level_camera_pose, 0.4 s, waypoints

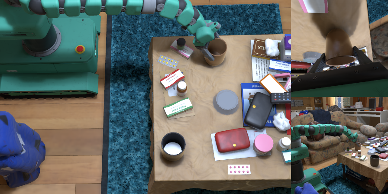R 238 1553 860, 52 83 -21, 37 0 93, 84. Camera 1633, -3 92 38, 100 3 0
R559888465552583479537500593084

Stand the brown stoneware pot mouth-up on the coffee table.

R559888465551583479537501593110
